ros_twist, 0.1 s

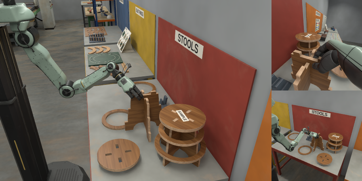R 739 -124 269, 57 -6 -82, 15 -97 17, 9, tips 20 41 148, 31 71 149, 9 69 149, -14 52 67. Base. Camera 636 -1380 976, 6 88 -46, 100 -7 -2

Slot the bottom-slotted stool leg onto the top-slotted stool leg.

twist: {linear: {x: -0.001, y: 0.000, z: -0.036}, angular: {x: 0.00, y: 0.00, z: 0.00}}
gripper: {position: 0.000}
thumb: {thumb_x: 0.000, thumb_y: 0.000, thumb_z: 0.000}
index: {index_x: 0.000, index_y: 0.000, index_z: 0.000}
middle: {middle_x: 0.000, middle_y: 0.000, middle_z: 0.000}
ring: {ring_x: 0.000, ring_y: 0.000, ring_z: 0.000}
cmd_vel: {linear: {x: 0.000, y: 0.000}, angular: {z: 0.00}}
